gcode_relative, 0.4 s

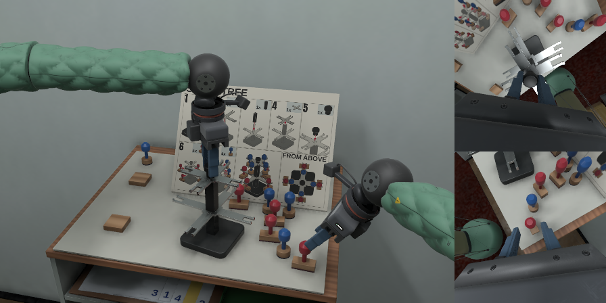R 743 -248 101, 11 56 -82, 98 -19 0, 43. L 767 0 203, 0 0 -100, -74 -67 0, 28. Camera -49 -377 726, 81 34 -48, 37 -93 -1

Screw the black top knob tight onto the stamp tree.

T1 G91 G1 X0.0 Y-0.2 Z0.0
T2 G91 G1 X0.0 Y-0.2 Z-1.1 A0.0 B0.0 C-42.5 S1.1
